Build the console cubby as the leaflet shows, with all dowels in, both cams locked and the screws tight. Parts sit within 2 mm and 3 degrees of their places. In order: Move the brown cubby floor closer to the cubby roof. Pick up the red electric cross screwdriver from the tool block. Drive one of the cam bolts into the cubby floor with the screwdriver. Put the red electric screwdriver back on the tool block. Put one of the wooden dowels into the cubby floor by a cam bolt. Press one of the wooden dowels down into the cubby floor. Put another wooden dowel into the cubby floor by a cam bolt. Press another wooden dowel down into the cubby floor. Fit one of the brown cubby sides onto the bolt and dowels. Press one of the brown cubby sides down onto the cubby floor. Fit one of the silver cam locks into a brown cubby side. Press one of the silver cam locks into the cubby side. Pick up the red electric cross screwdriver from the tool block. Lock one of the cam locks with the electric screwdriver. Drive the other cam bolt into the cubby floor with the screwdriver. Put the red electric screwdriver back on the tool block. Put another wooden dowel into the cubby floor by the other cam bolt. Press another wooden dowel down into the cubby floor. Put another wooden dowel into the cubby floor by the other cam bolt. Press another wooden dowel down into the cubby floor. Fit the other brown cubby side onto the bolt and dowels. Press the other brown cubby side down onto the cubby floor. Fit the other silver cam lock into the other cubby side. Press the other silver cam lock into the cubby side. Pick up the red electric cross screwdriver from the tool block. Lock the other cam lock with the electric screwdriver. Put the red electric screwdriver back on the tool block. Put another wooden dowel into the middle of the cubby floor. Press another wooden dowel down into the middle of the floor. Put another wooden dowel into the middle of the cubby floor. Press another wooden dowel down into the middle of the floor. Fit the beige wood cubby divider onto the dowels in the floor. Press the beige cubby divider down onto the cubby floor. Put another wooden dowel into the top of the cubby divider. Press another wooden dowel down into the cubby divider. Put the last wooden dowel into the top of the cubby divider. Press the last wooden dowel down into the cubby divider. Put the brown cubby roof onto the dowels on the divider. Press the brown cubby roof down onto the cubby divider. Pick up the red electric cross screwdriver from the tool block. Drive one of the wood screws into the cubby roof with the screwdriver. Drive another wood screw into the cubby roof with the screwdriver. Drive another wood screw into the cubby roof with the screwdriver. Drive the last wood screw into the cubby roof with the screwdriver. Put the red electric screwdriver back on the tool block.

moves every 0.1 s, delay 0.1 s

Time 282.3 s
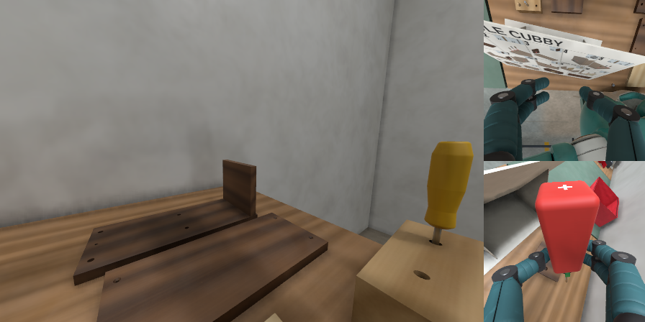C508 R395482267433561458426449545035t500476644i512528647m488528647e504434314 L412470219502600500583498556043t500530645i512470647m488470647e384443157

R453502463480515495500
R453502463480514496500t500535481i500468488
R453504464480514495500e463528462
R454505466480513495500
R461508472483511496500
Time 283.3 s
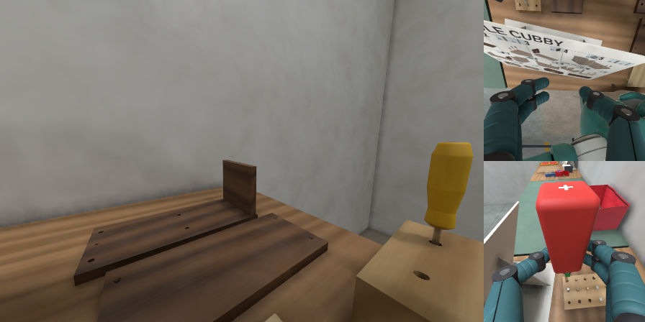C508 R356490237424547454448499585035t500476644i512528647m488528647e472458281 L412470219502600500583498556043t500530645i512470647m488470647e384443157

R500500501
R500500500
hold
R503503502500500501500
R507507504500500502500
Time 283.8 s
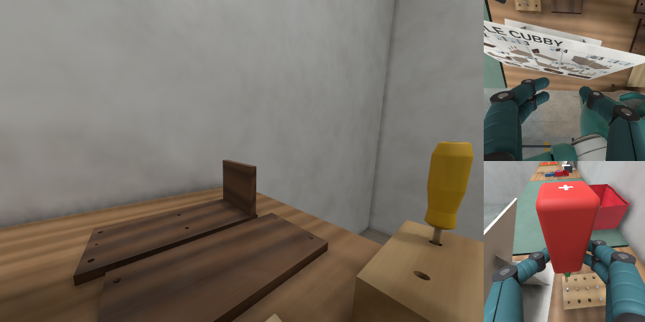C508 R356491238424547455448499586035t500476644i512528647m488528647e472458281 L412470219502600501583498556043t500530645i512470647m488470647e384443157

R508510505500500502500
R506510504500500502500
R504510501
R501508500
R500504500
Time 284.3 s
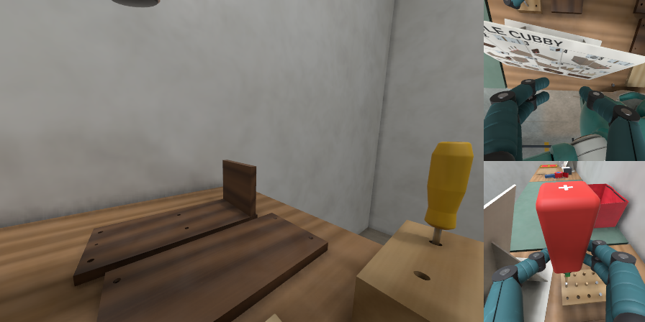C508 R359496239423544455448497586035t500476644i512528647m488528647e474459287 L412470219502600501583498556043t500530645i512470647m488470647e384443157

hold
hold
hold
R501501500
R501504500501500500500
R501505500
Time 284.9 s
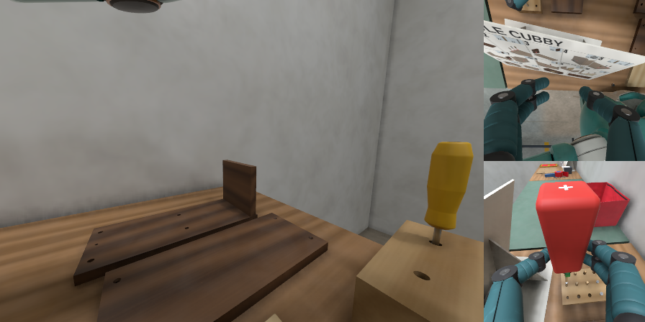C508 R359498239423544455448497586035t500476644i512528647m488528647e474460287 L412470219502600501583498556043t500530645i512470647m488470647e384443157

R501505500
R501506500
R501507500
hold
hold
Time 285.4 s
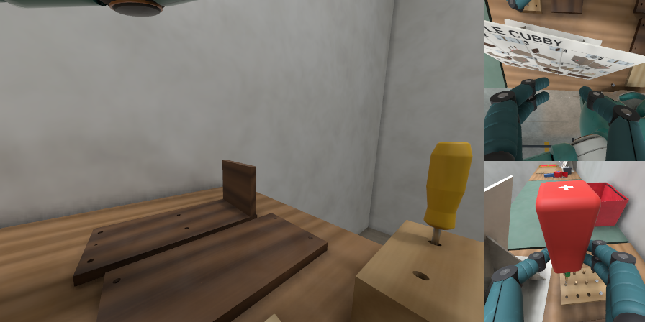C508 R359499240422544455449496586035t500476643i512528647m488529647e474461287 L412470219502600501583498556043t500530645i512470647m488470647e384443157

hold
hold
R500501499
R500497499
R499492499
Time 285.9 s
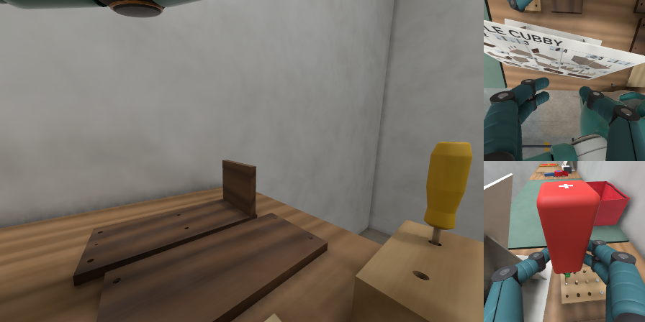C508 R359499240423545455448497586035t500476643i512528648m488529647e474461287 L412470219502600500583498556043t500530645i512470647m488470647e384443157

R499486500
R499480502
R499479504
R497484506
R496490507
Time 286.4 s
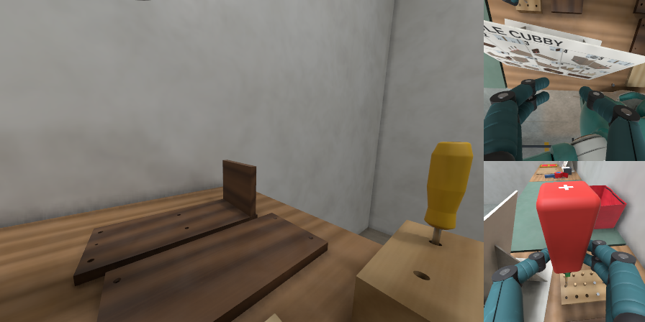C508 R358492240423545455448497586035t500476643i512528648m488529647e475457287 L412470219502600501583498556043t500530645i512470647m488470647e384443157

R497495505
hold
hold
hold
R503495502
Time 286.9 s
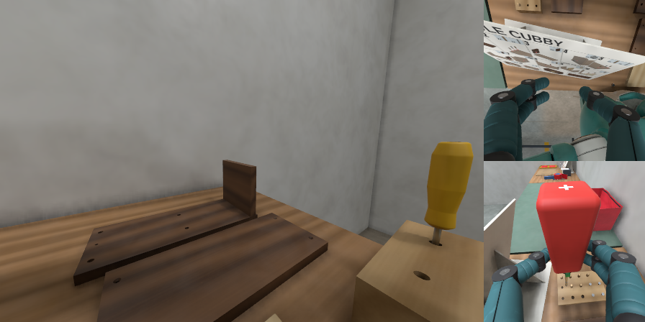C508 R357489242423545455448497585035t500476643i512528648m488529647e475457286 L412470219502600501583498556043t500530645i512470647m488470647e384443157

R507489507500499500500
R518487518500498500500
R529489529500498500500
R538492538500498500500 L501500501
R542493541499497500500
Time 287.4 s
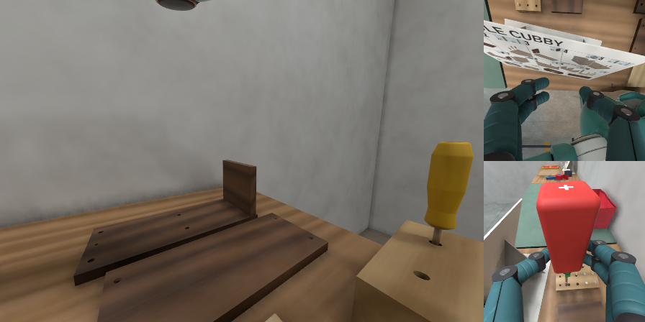C508 R367485251424545453446496584035t500476643i512528648m488529647e481452297 L412470219502600501583498556043t500530645i512470647m488470647e384443157

R543495542499496500500e540499546
R543497542500496500500 L501499500
R544497541500496500500 L501499501
R544498541
R543498542500497499500
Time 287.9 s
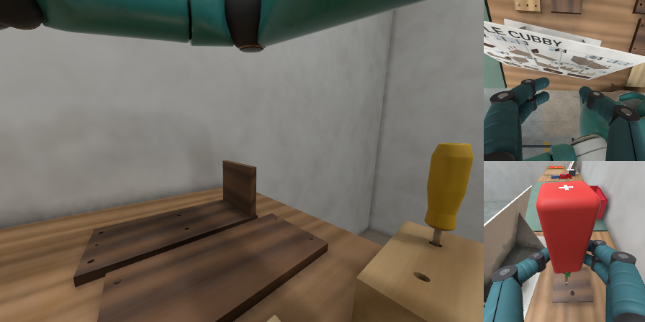C508 R391483274426544449442497581035t500476643i512528648m488529647e503452321 L412470220502600501583498556043t500530645i512470647m488470647e384443157

R543498542500496500500e543514525 L501499500
R544499542499496500500e543513521
R544500542499496500500 L501500501
R543501542500496500500t500535480 L501500501
R543503542500497500500
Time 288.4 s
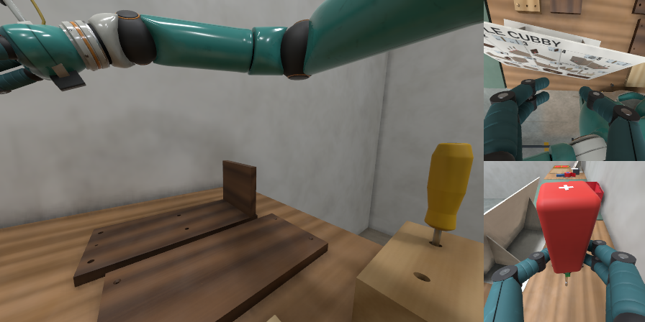C508 R415483297429544445437497578035t500476643i512528648m488529647e528459334 L413470220502600501583498556043t500530645i512470647m488470647e384443157

R543505541499497500500
R540508538499496500500
R529515528
R517521517500498500500 L500500501
R508521507
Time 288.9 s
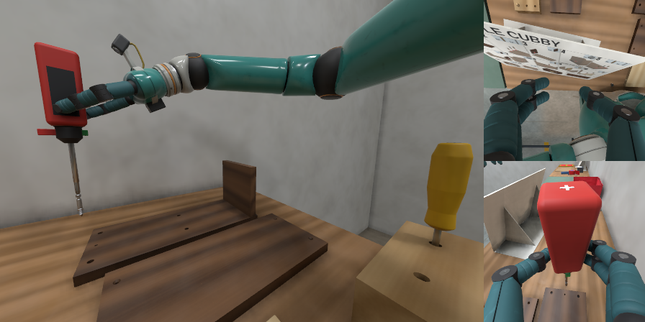C508 R434488315432544442434497575034t500477643i512528648m488529647e546468337 L413470220502600501583498556043t500530645i512470647m488470647e383443158

R502516502 L500500500
R500509499
hold
hold
hold
R502503499500500499500
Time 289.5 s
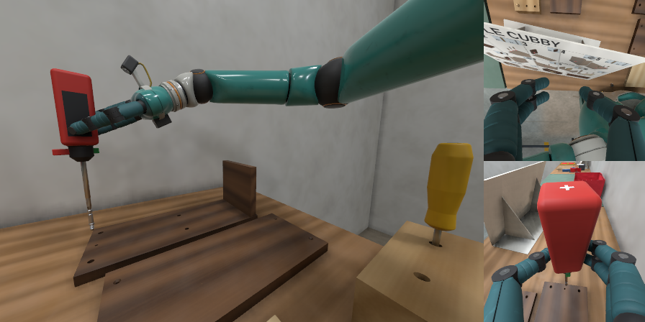C508 R435494316432544441433497574034t500477643i512528648m488529647e548472338 L413470220502600501583498556043t500530645i512470647m488470647e383443158

R504507499
R504509499
R502509499
R501508499
R500506500
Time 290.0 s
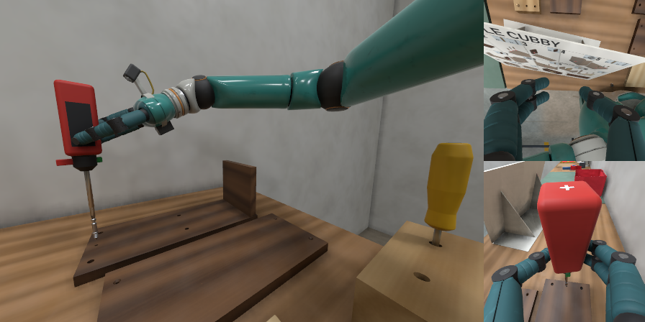C508 R436499316433545441433497574034t500477643i512528648m488529647e549474338 L413470220502600501583498556043t500530645i512470647m488470647e383443158

R500503500
hold
hold
hold
R500501500
R500502500
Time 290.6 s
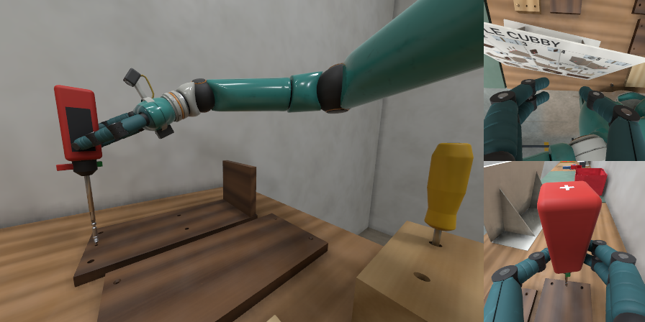C508 R436500316433545441433497574034t500477643i512528648m488529647e549475337 L413470220502600501583498556043t500530645i512470647m488470647e383443158

R500503500
hold
R500501500
hold
hold
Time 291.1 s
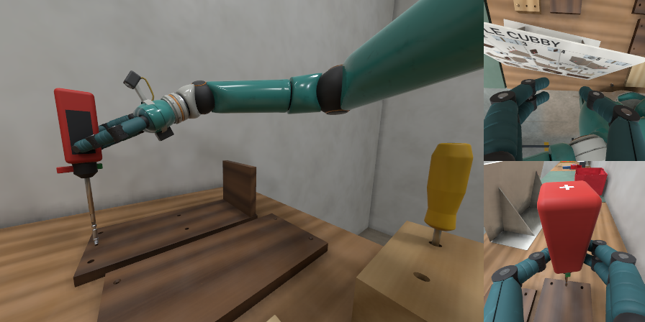C508 R436501316433544441433497574034t500477643i512528648m488529647e549476337 L413470220502600501583498556043t500530645i512470647m488470647e383443158

hold
R500502500
R500503500
R500504500
R500503500
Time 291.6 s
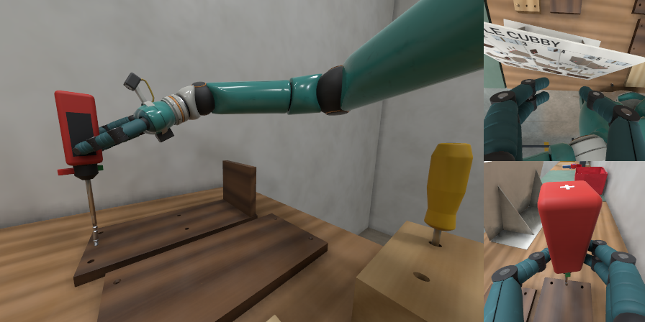C508 R436502316433545441433497574034t500477643i512529648m488529647e549476337 L413470220502600501583498556043t500530645i512470647m488470647e383443158

R500504500
R500505500
hold
R500505500
R500506500
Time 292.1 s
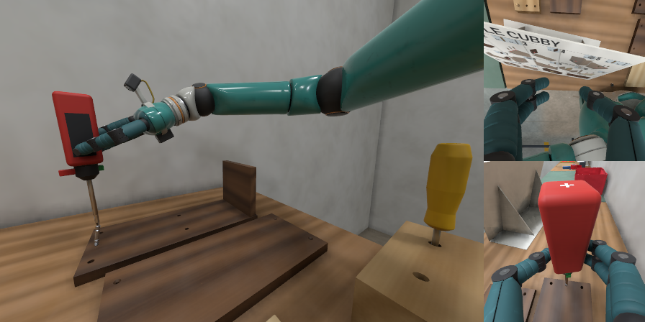C508 R436502316433544441433497574034t500477643i512529648m488529647e549477338 L413470220502600501583498556043t500530645i512470647m488470647e383443158

R500506500
R500507501
R500509501
hold
R500510500
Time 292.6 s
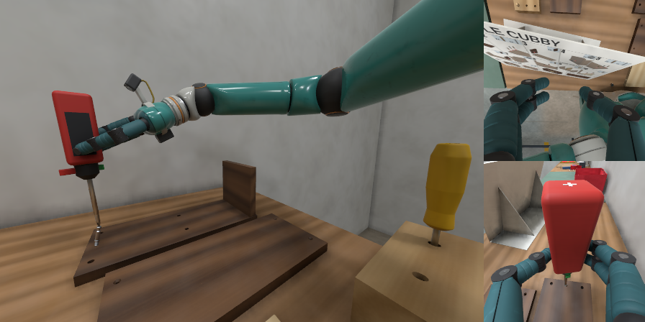C508 R436502316432544441433497574034t500477642i512529648m488529647e549477338 L413470220502600501583498556043t500530645i512470647m488470647e383443158

hold
R500511500
hold
R500512500t500532485i500466486m500467487
hold
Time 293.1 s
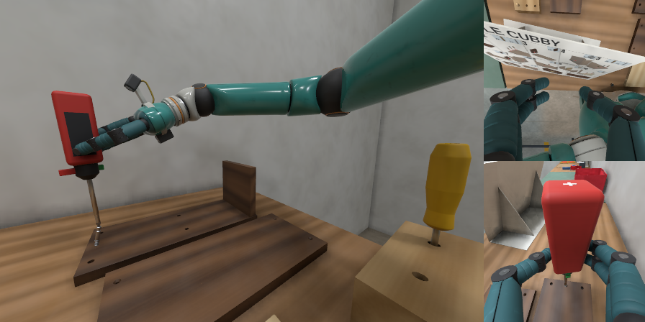C508 R436502316432544441433497574034t500477642i512529648m488529647e549477338 L413470220502600501583498556043t500530645i512470647m488470647e383443158

R501513500
R501514501
R500514501
R500515501
hold
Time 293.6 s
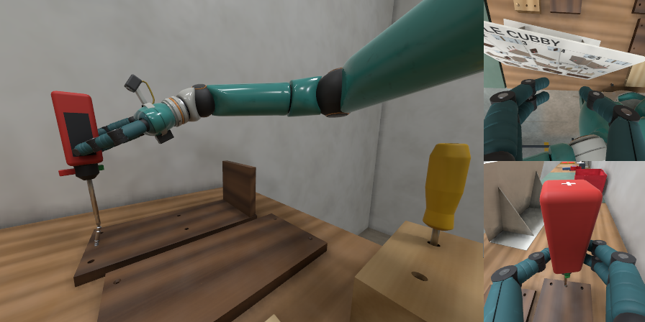C508 R436502316432543441433497574034t500476643i512528648m488528647e549477338 L413470220502600501583498556043t500530645i512470647m488470647e383443158

R501516500
hold
R500517501
R500517501
hold
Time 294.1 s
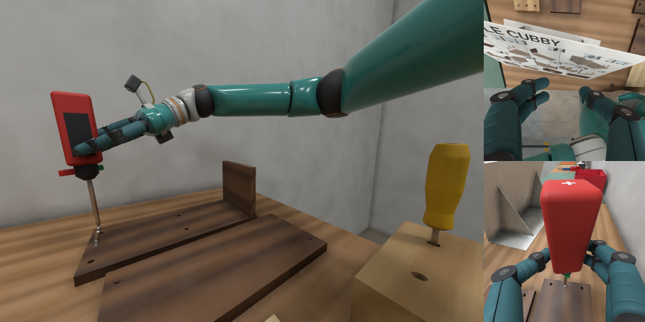C508 R436502316432543441433497574034t500476643i512528648m488528647e549477338 L413470220502600501583498556043t500530645i512470647m488470647e383443158

R501518500
hold
R501518501
hold
R501519501
